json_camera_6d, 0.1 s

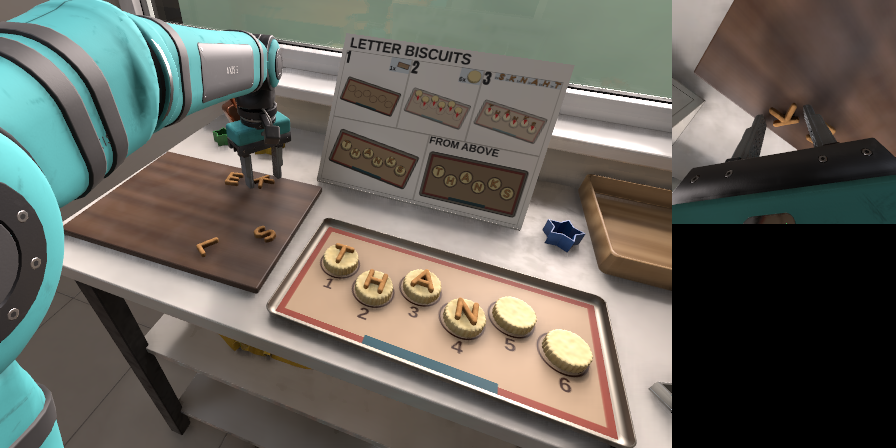R -148 -98 744, -5 76 65, -78 37 -50, 53. Camera 448, 4 -76 -65
{"arm": {"position": [-0.148, -0.098, 0.744], "rotation": [0.622, 0.531, -0.576, -0.782, 0.375, -0.498], "gripper": 0.053}}

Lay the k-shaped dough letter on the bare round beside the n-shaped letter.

{"arm": {"position": [-0.148, -0.095, 0.746], "rotation": [0.622, 0.532, -0.575, -0.782, 0.375, -0.498], "gripper": 0.053}}
